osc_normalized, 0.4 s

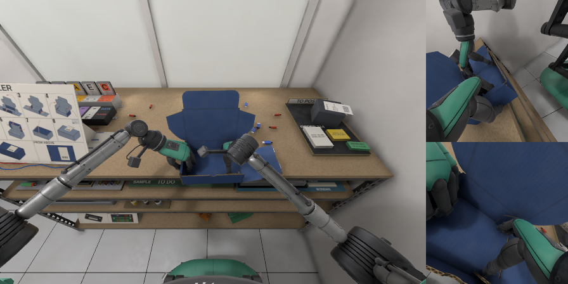R 464 -56 840, -5 0 -100, 100 3 -5, 93, tips 15 -6 125, 21 102 125, 4 102 125, -12 104 122, -28 101 104. L 438 110 844, 0 -5 -100, 0 100 -5, 5, tips 15 -39 123, 22 -59 125, 3 -59 125, -13 -58 122, -28 -58 110. Base. Head 0 42. Camera 119 0 1335, 68 0 -73, 0 -100 0

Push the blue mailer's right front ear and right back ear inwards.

[0.000, 0.000, 0.000, 0.000, 0.000, 0.000, -0.99, 0.000, 0.000, 0.000, 0.000, 0.000, 0.000, 0.000, 0.000, 0.000, 0.000, 0.000, 0.000, 0.000, 0.000, 0.000, 0.004, 0.008, 0.010, -0.243, 0.001, -0.006, 1.00, 0.000, 0.000, 0.000, 0.000, 0.000, 0.000, 0.000, 0.000, 0.000, 0.000, 0.000, 0.000, 0.000, 0.000, 0.000, 0.000, 0.000, 0.000, 0.000, 0.000]
